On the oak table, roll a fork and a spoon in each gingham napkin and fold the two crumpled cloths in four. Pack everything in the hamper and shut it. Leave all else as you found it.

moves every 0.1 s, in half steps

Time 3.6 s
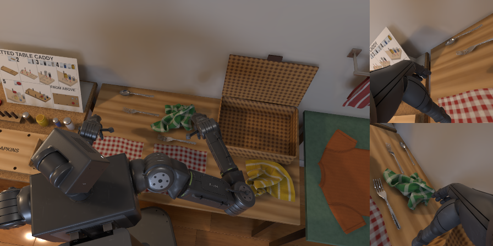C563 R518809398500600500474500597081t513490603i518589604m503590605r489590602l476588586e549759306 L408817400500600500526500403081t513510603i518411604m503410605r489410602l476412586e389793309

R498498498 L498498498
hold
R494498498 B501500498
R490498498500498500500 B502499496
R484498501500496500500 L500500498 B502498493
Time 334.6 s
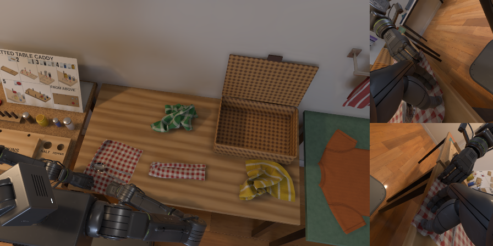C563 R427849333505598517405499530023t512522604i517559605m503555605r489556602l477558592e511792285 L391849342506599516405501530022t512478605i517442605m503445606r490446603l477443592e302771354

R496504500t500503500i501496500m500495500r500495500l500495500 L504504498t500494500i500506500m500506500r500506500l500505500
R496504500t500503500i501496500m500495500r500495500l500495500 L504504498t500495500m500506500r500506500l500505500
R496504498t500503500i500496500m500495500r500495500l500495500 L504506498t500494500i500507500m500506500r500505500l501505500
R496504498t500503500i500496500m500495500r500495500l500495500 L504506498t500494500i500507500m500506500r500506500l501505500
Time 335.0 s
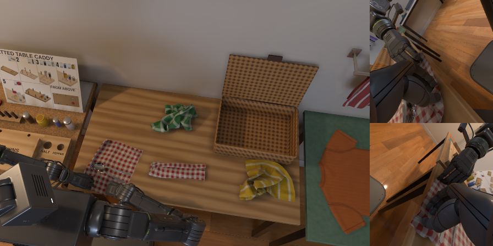C563 R426849333505598517405499530015t513525604i517555605m503549605r489550602l477552592e511792285 L392849342506599516405501530010t512472605i517447606m503452606r490453602l477449592e303771354

R496504498t500503500i500496500m500495500r500495500l500495500 Li500507499m500506499r500506500l500505500
R496504500t500504500i500496500m500495500r500495500l500495500 L502506500t500494499i500509499m500506499r500506500l500505500
R496504500t500504500i501496500m500495500r500495500l500495500 L502506500t500494500i500509499m500506500r500506500l500505500
R496506500t500504500i501496500m500494500r500495500l500495500 L502506500t500494500m500505500l500505500
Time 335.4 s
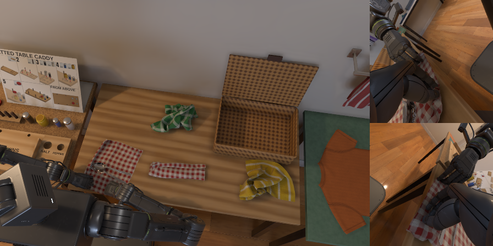C563 R425849333505598517405499530006t513529604i517552605m503543606r489544602l477546592e510793286 L393849342506599516405501530000t512467605i517452607m503458606r489460603l477455592e304772355

Rt500504500i501496500m500494500r500495500l500494500 Lt500494500i500510498l500505500
R498506498t500504500i500496500r500495500l500495500 Lt500492498i500506498l500504500
Rt500504500i500496500 Lt501483494i499511496m501506497
Rt500504500i500495500 Lt503471488i498517493m502510495
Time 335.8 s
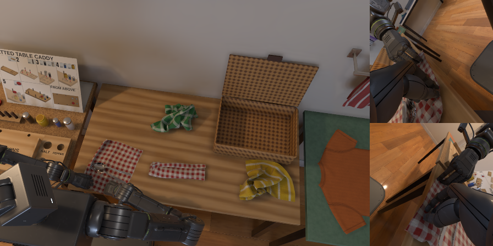C563 R425849334505598517405499530000t513533604i517549605m503539606r489539602l476540592e510794286 L393849342505599516405500530000t512466606i518456606m502459606r489461603l476460592e304772355

Rt500505500i500495500 Lt505464482i498521490m502512493
Rt500505500i500494500 Lm502511494
Rt500505500i500493499
Rt500506499i501492498
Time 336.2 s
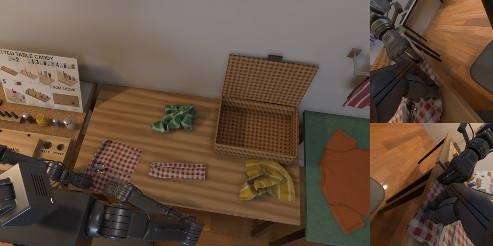C563 R424849334504598517405499530000t513536605i517546607m503540606r489538602l477540592e509794286 L393849342505599516405500530000t512465606i518456606m504459607r489461603l477460592e304772355

Rt500508497m501497498
R504504498498498498500t501518492i499487495m501494496 L500500500
R506498498494498500500t503527486i498482492m501491495 L500492502496500502500
R506492502490500500500t503528484i497481491m501491495 L500482506492500502500e511472524
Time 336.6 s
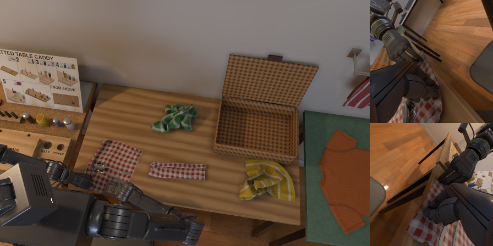C563 R425849333504599516405499530000t513540604i517545606m504538605r489538602l477540592e510794286 L393849342505599515405500530000t512464606i518456606m504459607r489461603l477460592e304772355

R506484506486500503500 L502470508488500505500
R504476508484500505500i498481491 L502464510484500505500t503474489i498515493m500509495
R504474508484500505500t504525486 L503460512484500505500t502482493i499512495m500507496
R504474510484500505500 L503460514482500505500
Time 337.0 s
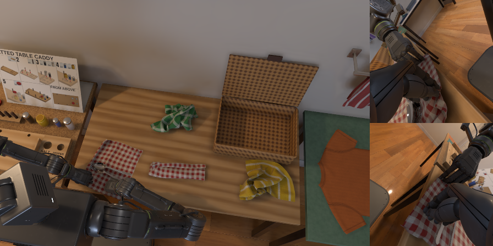C563 R426846335502600507405500530000t513542603i519543606m504538605r489538602l477540592e511792290 L393844344503600507405500530000t513464606i520457606m504459607r489461603l477460592e306765360

R505476512482500505500t500498501i498497499m500501500r500501500 L505462518482500505500
R505478514482500505500t500496501i498498499m500503500r500504500l500504500 L507464520482500507500i496511496e530440535
R505478516482500505500t499495500i499498499m499504500 L507466524482500507500e527450527
R507480516484500505500i500497499 L507470526484500507500e521462519
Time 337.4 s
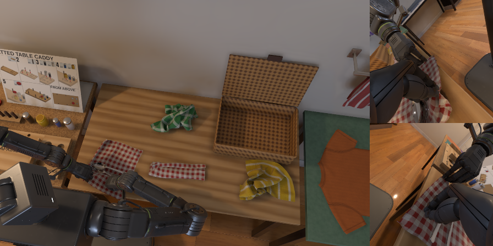C563 R426842337499600498405500530000t513539604i518545606m503539605r489542602l477543592e512790294 L394838347499600497405500530000t512465605i517457606m504459607r489461603l477460592e310755365

R507480516484500505500t499499499i500496499r500501500 L507472524484500505500
R505484514486500505500t500502499i500495499m500501501 L507476520486500503500
R505486512488500505500 L505480516488500503500e504490504
L502486510
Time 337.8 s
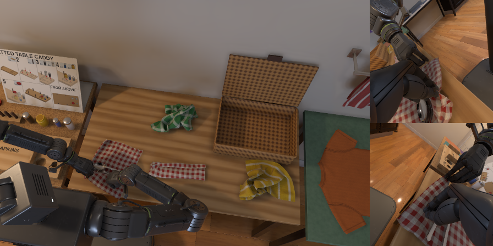C563 R427840339497599490405500530000t513539603i519544606m503540605r489542602l477544592e513788297 L395834350497599490405500530000t511465606i517457606m504459607r489461603l477460592e313751367

Rm500501500
R500498500i499497499 L500496500
Rt499501499
hold
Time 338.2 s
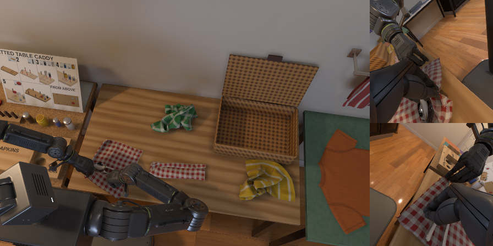C563 R427839339496599489405500530000t512538603i519544606m503540604r489542602l477544592e513788298 L395834351497599489405500530000t511465606i517457606m504459607r489461603l477460592e312751367

hold
hold
hold
hold
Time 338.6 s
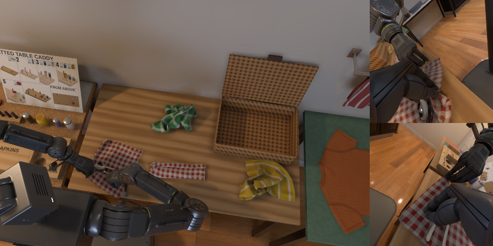C563 R427839339496599489405500530000t512538603i519543606m503540604r489542602l477544592e513788298 L395834351497599489405500530000t511465606i517457606m504459607r489461603l477460592e312751367

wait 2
R498502494502500500500t499500500i500499500m499502501r500501500 L500500498
R498506490506500502500t499493501i501506501m499509502r500507501l499506501 L502502496
R497512484508500502500t499482501i502516502m499520503r500515501l499515501
R497516480512500501500t499477500i501516500m499518501r500518500l500518500 L504504494
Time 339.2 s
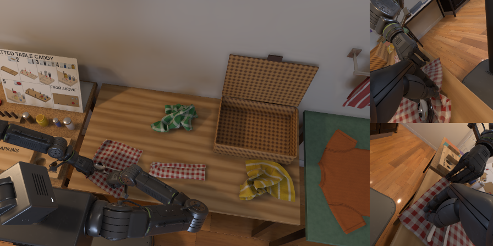C563 R427840338496600491405499530003t512532603i520549607m502548606r489548603l476549593e513788297 L395834350497599489405500530000t511465606i517457606m504459607r489461603l477460592e313751367

R497518478514500501500t500482500i500516500m501514499l501512499
R495518476514500503500i499509499m501508499r500508499l501506499 L504504496
R495520478512500503500t500497500i498504499l501504499 L502504496
R497520480510500504500m500502500 L502504496
